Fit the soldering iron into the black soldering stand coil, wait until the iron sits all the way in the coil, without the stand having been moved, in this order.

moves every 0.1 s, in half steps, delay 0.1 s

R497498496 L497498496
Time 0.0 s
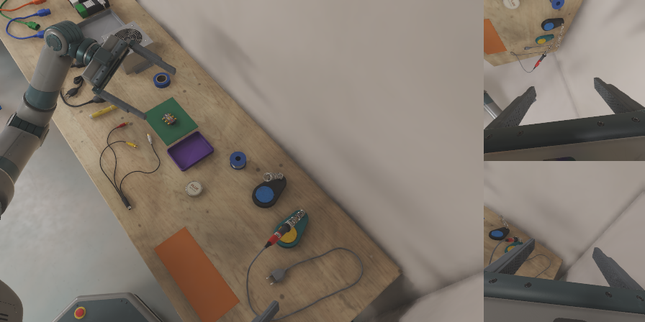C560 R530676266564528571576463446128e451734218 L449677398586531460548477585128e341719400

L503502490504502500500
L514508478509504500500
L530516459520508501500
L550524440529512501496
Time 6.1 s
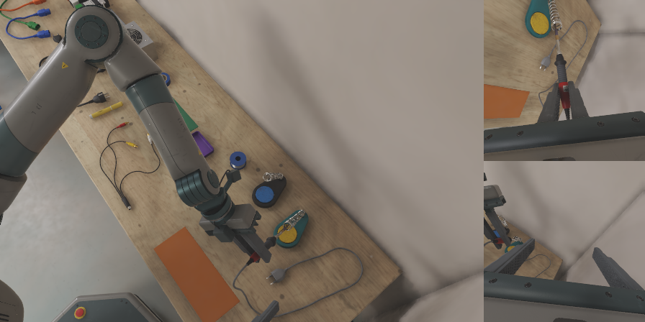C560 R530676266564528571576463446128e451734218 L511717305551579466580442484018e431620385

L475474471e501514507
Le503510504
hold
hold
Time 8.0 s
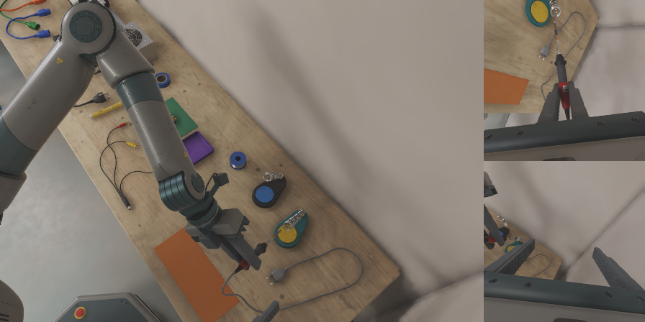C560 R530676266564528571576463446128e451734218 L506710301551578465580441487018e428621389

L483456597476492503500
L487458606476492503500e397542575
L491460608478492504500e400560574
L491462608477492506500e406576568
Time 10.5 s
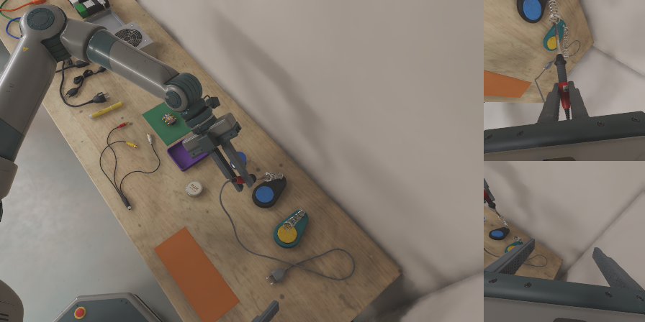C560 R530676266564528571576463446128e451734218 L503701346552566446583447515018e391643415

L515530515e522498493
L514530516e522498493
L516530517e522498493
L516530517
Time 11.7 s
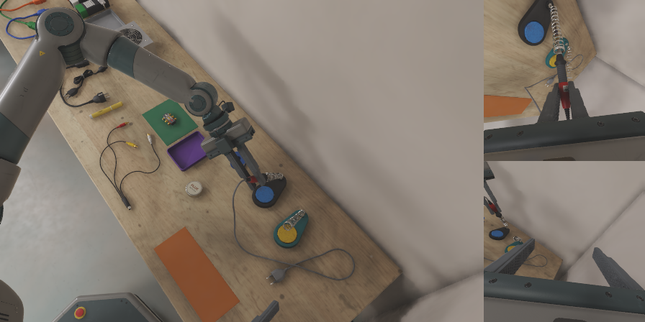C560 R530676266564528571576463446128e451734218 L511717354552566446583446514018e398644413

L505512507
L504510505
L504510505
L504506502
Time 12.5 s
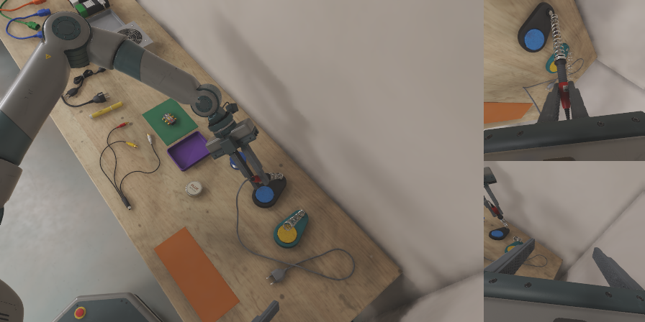C560 R530676266564528571576463446128e451734218 L513721356552566446583446514018e400646412

L498498499500500500532
hold
hold
hold
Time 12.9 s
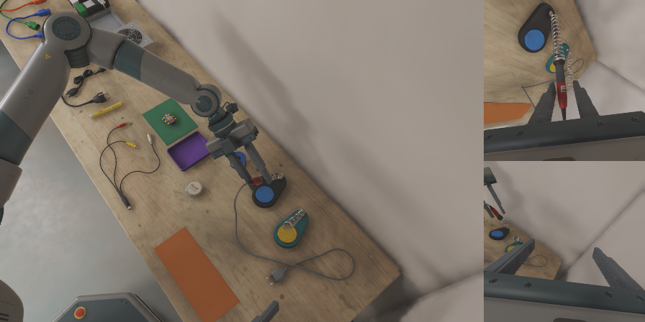C560 R530676266564528571576463446128e451734218 L513721357552566446583446514051e400646412

L492490503
L484480510
L473466522
L465454531
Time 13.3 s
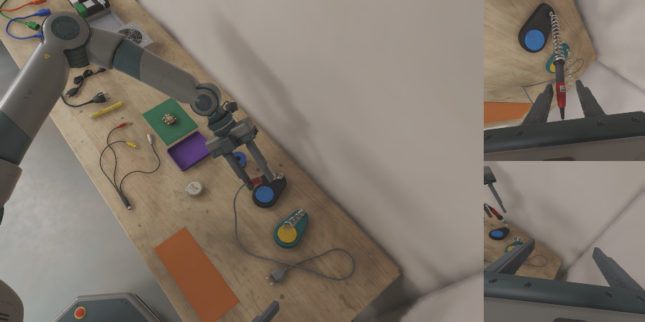C560 R530676266564528571576463446128e451734218 L512719358552566446583446514050e397646413

L461442536
L457434538
L455428542
L454420544
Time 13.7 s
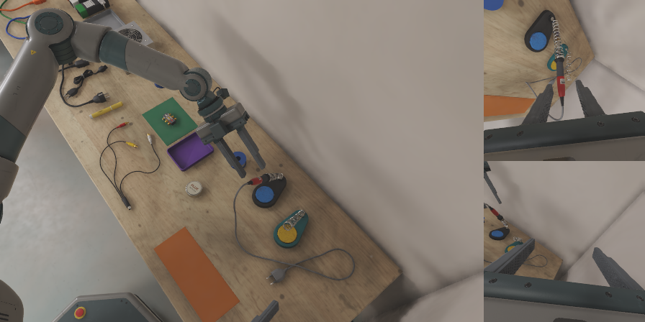C560 R530676266564528571576463446128e451734218 L506710364552566446583446515050e387646416

L455416542
L456414540
L463422532
L472436524
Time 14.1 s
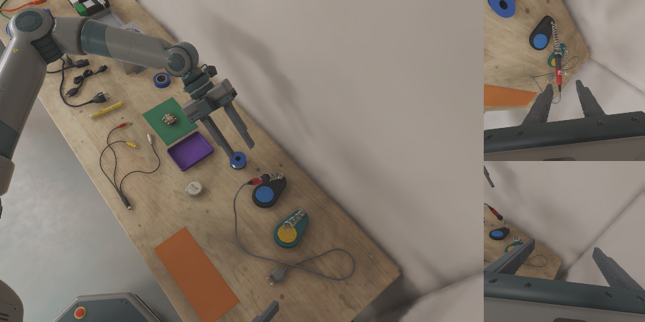C560 R530676266564528571576463446128e451734218 L499698371552566446583446515050e379648418

L482458513
hold
L496490500
hold
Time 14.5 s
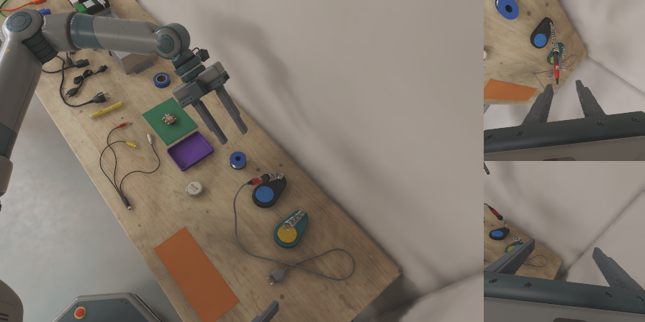C560 R530676266564528571576463446128e451734218 L496690375552566446583446514050e375649418

hold
hold
hold
hold
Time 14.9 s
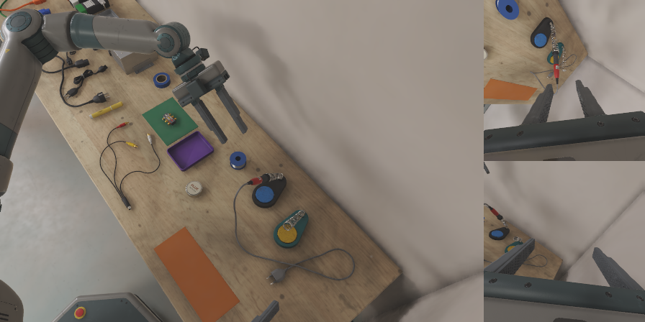C560 R530676266564528571576463446128e451734218 L496689375552566446583446514050e375649418

hold
hold
hold
hold
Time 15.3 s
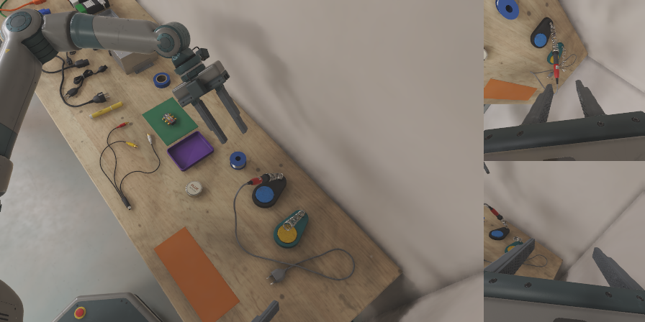C560 R530676266564528571576463446128e451734218 L496689375552566446583446514050e375649418

hold
hold
hold
hold
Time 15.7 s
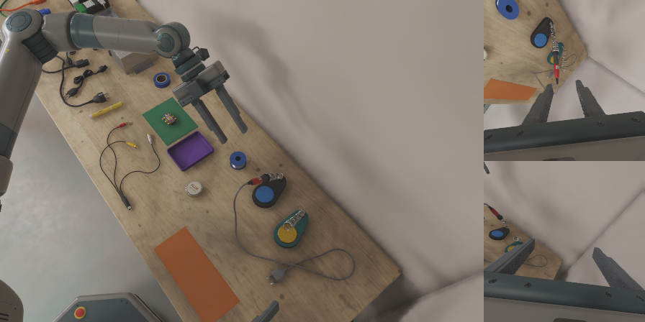C560 R530676266564528571576463446128e451734218 L496689375552566446583446514050e375649418

hold
hold
hold
hold
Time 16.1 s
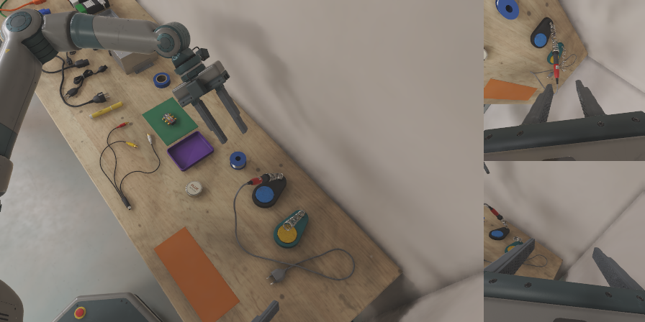C560 R530676266564528571576463446128e451734218 L496689375552566446583446514050e375649418

done
